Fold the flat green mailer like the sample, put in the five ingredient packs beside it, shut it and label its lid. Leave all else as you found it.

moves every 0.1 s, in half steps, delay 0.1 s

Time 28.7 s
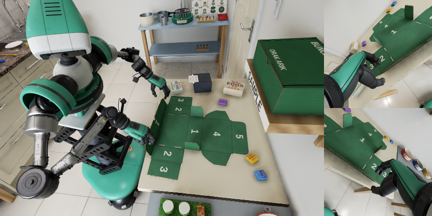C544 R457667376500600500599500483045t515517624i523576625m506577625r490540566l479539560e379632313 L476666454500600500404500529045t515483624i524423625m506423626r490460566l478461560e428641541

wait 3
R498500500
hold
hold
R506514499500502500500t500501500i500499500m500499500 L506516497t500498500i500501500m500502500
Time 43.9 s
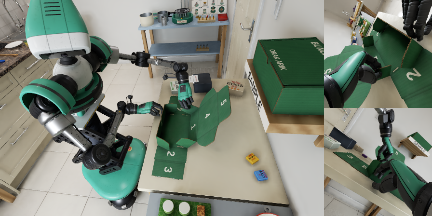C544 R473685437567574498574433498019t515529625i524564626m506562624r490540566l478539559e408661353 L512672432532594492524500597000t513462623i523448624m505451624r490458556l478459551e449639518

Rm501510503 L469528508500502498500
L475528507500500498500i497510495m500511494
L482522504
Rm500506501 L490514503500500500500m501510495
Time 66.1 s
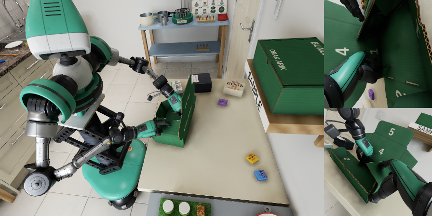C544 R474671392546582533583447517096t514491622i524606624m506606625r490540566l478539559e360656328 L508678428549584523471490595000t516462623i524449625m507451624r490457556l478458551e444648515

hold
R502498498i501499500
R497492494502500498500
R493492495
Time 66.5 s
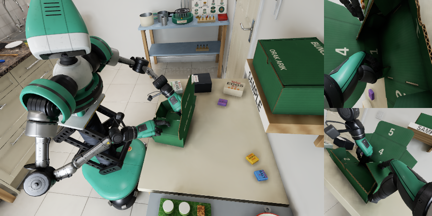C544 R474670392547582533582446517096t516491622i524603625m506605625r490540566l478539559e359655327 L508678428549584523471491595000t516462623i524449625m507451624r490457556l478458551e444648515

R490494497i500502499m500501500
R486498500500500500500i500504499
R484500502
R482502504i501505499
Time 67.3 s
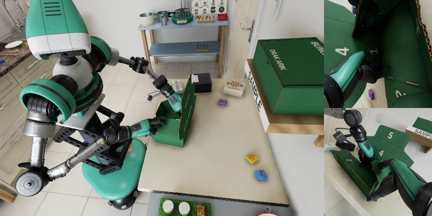C544 R468669392547581534582445517096t516489623i524608623m506606625r490540566l478539559e354654327 L508678428549584523471491595000t516462623i524448624m507451624r490457556l478458551e444648515

Ri500498501
Li498510496
Ri500497501
hold
R502502500
Ri500497501
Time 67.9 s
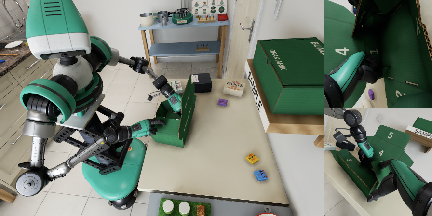C544 R468669392547581534582445517096t515488623i524607624m506606625r490540566l478539559e354654327 L508678428549584523471490595000t516461623i523448624m507450625r490457556l478458551e444648515

Ri499495501
Ri499494502
Ri499494502
Ri500493502
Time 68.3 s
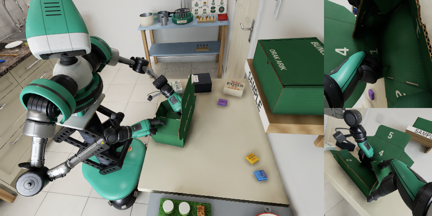C544 R468669392547581534582445517096t515488623i523604624m506606625r490540566l478539559e354654327 L508678428549584523471491595000t516461623i523448624m507450625r490457556l478458551e444648515

R502504504500502500500
R503508508500506498500i500494501
R503510512500510498500i500494501
R504510514500510500500i500493502
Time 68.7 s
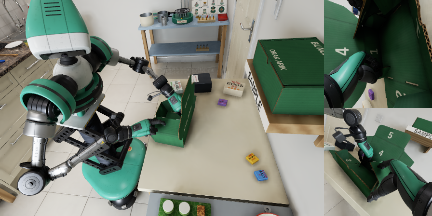C544 R469670393550581532582444514096t515488623i523601625m506606625r490540566l478539559e353658331 L508678427549584523471490595000t516461623i523448625m507450625r490457556l478458551e444648515

R504510514500510500500i500492503e496530535
R506512515498510500500i500492502e496528535
R505512511498506500500i501494501e500520528
Ri502496501
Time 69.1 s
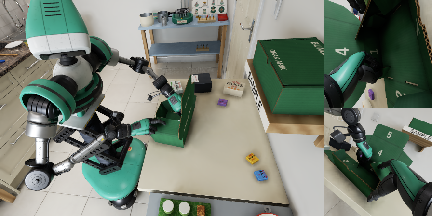C544 R469670395554579529581442508096t515488623i521597627m506606625r490540566l478539559e351663339 L508678428549584523471490595000t516461623i523448625m507450625r490457556l478458551e444648515

hold
Ri503497501
R505510505
Ri504498500
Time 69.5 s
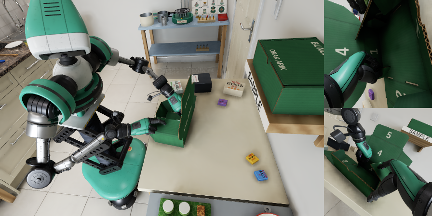C544 R469671396554579528581442507096t515488623i522598627m506606625r490540566l478539559e351664339 L508678428549584523471490595000t516461623i523448625m507450625r490457556l478458551e444648515

hold
Ri504499500
hold
Ri504497501
R503508506498498502500
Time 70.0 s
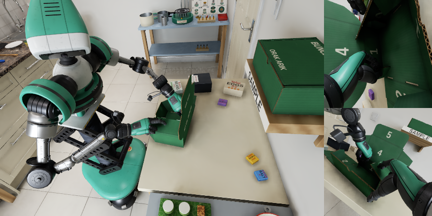C544 R469671396554579528581442507096t515488623i523600626m506606625r490540566l478539559e351664339 L508678428549584523471490595000t516461623i523448625m507450625r490457556l478458551e444648515

R502512502497494494500i503495501
R504514501499492490500
R502512502499494494500i502493502
Ri502493502 Lt504467482i498509496m498515492
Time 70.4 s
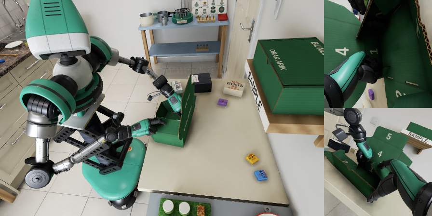C544 R470672395558576530577437509096t515488623i524601625m506606625r490540566l478539559e349663339 L508678428549584523471490595000t516461623i523448625m507450625r490457556l478458551e444648515

R502508504i502491502
Ri502492502 Lm498514492
Rt501509501i501485503 Lm500511494
Rt502514502
Rt503522502i501486503 Lm499513493
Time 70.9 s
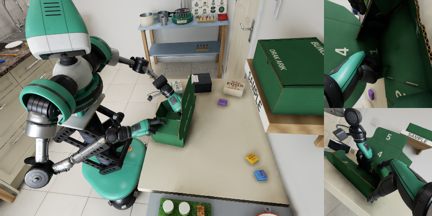C544 R470672395559575530577436509095t516493624i524600626m506606625r490540566l478539559e348663339 L508678427549584523471490595000t515461623i523448624m505450625r490457556l478458551e444648515

Rt504533499 Lm500512494
Rt504537498
Rt504537496
Rt503536495
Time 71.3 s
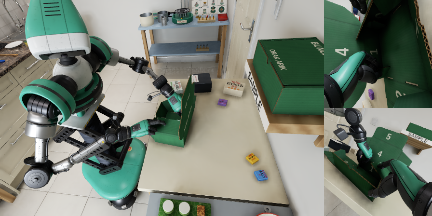C544 R469673395558575530577437509086t518503625i524602625m506606625r490540566l478539559e348663339 L508678428549584524471490595000t515461623i524447624m505450625r490457556l478458551e444648515

Rt503536494 Li498510496m501510494
Rt503536493
Lm499512493
Lm497516490
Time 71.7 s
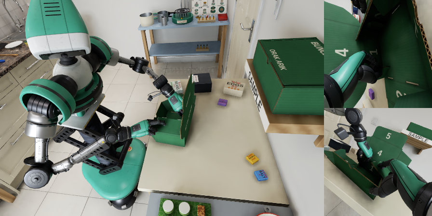C544 R469673395558576530577437509082t518509625i524605625m506607625r490540566l478539559e348663339 L508678428549584524471490595000t516461623i524447625m508450625r490457556l478458551e444648515

hold
hold
R502498502499498492500 Li498509496m499513493
R500496500500498484500
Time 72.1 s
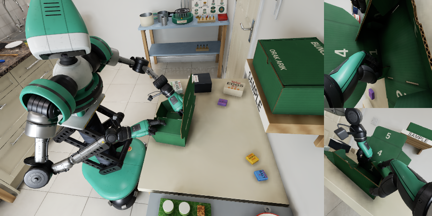C544 R469673395559575530577436509081t518511625i524605625m506607625r490540566l478539559e347663340 L508678428549584524471490595000t515461623i524447625m505451625r490457556l478458551e444648515

R500498498500498482500 Lm500511494
R503500496499500488500t499509498i500493501
R507500495499500494500t496495502i501500500 Li497509497m501509495
R511500495i501503499 Lm503507497
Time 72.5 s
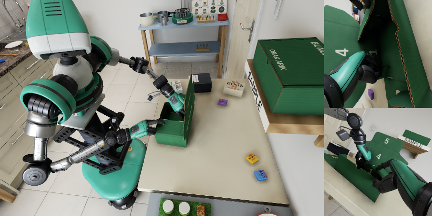C544 R469672395566568530569429509045t521538620i525590628m506606625r490540566l478539559e344664343 L508678428549584523471490595000t515461623i525447625m502451625r490457556l478458551e444648515

R511502495t496495501i501504499
R511502495i501503499 Lt504468483i497512495m501511494
Ri501502500 Lt504469483m500513492
R506500497 Lm501512493
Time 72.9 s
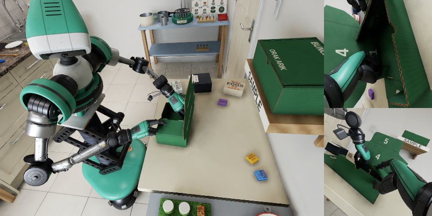C544 R471672394567568530569428510053t518532622i526594627m506606625r490540566l478539559e346664342 L508678428549584523471490595000t515460623i524446625m504450626r490457556l478458551e444648515

Lm503509496
Lm501511494
R502502500500498502500 Lm499513492
R504504500496492513500 Lm498515491
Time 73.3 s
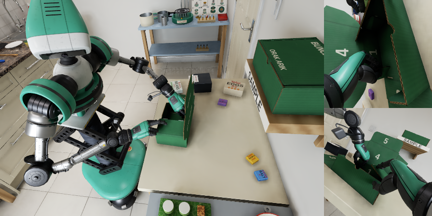C544 R472672394567568530569428510055t518531622i527596627m506606625r490540566l478539559e346664341 L508678428549584523471491595000t515461623i524447625m507450625r490457556l478458551e444648515

R506508499491488525500
R508508499488488530500
R508510501484492530500 Li497511495m499514492
R508510501481496529500
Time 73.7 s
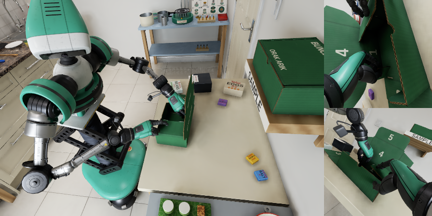C544 R472673394552580530579441520054t517532621i527596627m506606625r490540566l478539559e359655327 L508678428549584523471490595000t515461623i524447625m506450625r490457556l478458551e444648515

R506510501479498527500
R506508501473496528500
R506508499467494528500
R506508497465494529500
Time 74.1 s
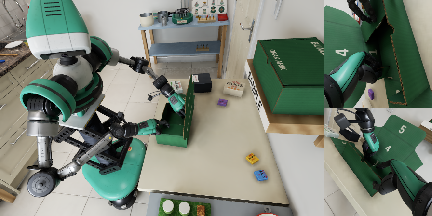C544 R473675394534593516588463531054t517532621i527596627m506606625r490540566l478539559e372653325 L508678428549584523471490595000t515461623i525447625m505450625r490457556l478458551e444648515

R506508497466494531500
R506508499464496531500
R506508499465498529500
R504504498476498519500
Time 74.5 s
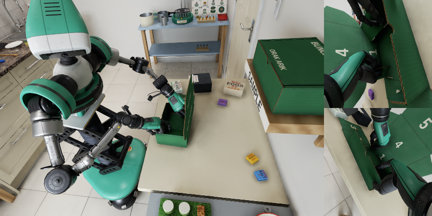C544 R473677393513599492591491540055t517532621i527595627m506607625r490540566l478539559e388654329 L508678428549584523471490595000t515461623i525447625m505450625r490457556l478458551e444648515

hold
hold
Rm500498501
R502502500m500498500
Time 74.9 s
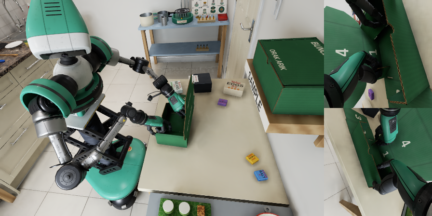C544 R473677393508599485591499541055t518532622i527595627m506608625r490540566l478539559e391654330 L508678428549584523471490595000t515461623i525447625m505450625r490457556l478458551e444648515

R504502500500498502500t500501500m500499500
R504502500500496502500t500499500i500501500m500501500
R506500497498494502500t500499500
R505500495498494502500t500498500i500502500
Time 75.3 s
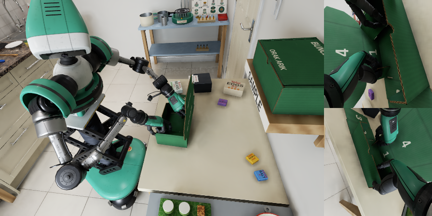C544 R473677393507599485590500543056t518530622i527595627m506608625r490540566l478539559e392653330 L508678428549584523471490595000t515461623i525447625m505450625r490457556l478458551e444648515

R506502497498494502500t499498500m500499500
R506502497500494502500t499496500
R504502498500494502500
R504502498498494502500t499497500
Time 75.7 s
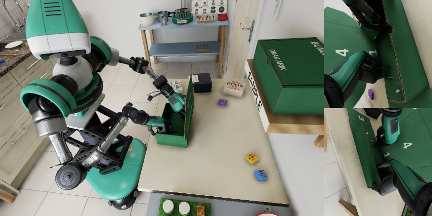C544 R474677393507599485588501547060t518527622i527597627m507608625r490540566l478539559e392653330 L508678428549584523471491595000t515461623i525447625m505450625r490457556l478458551e444648515

R506502497498494502500t499499500
R506502497498496502500 Li496512495m500513492
R504500498500498502500t498501500
R502500498500498502500
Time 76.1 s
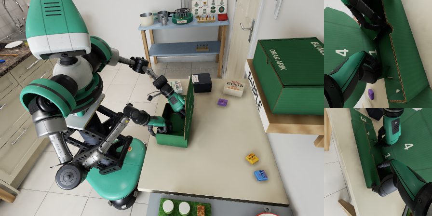C544 R474677392506598484586503551063t518524622i527597627m507608625r490540566l478539559e393652330 L508678428549584523471491595000t515461623i524447625m505450625r490457556l478458551e444648515

R504502498500494502500 Lt505469484i497514494m501512493
R503502496500488500500t498502500
R507502491498478500500
R508502487498470502500
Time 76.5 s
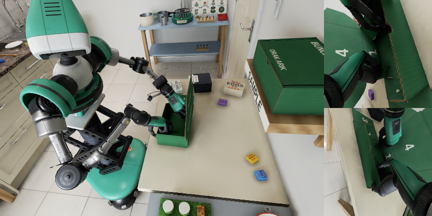C544 R475677392507599485584503555064t518524622i527598627m507608625r490540566l478539559e393652329 L507678428549584523471490595000t515460623i523447625m505450625r490457556l478458551e444648515

R512502486500466502500t497502500 Lt504469484m500513492
R515502488500468502500t498502500i500499500
R511502491500480500500
R505502495500492500500t498503499i500498500
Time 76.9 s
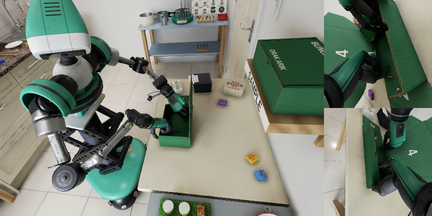C544 R477677389510599486568504573063t517525623i527598626m507608625r490540566l478539559e393648326 L507678427549584523471490595000t515461623i523447625m505450625r490457556l478458551e444648515

hold
hold
R508502499496490502500t497497501i498500500m500498500
R514502498495480505500t498494502i497503499m500492500
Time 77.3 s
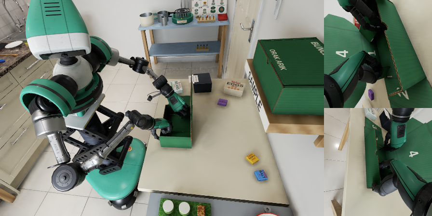C544 R477677389510599486567504575062t517525622i527598626m507608625r490540566l478539559e393648326 L507678427549584523471490595000t515461623i523447625m505450625r490457556l478458551e444648515

R516502496495474505500t498494502m500487500
R516504496493474505500m500499501
R516504496493474505500t499506499i499497501m500499501r500500499
R516504498493474505500r500500498l501500499
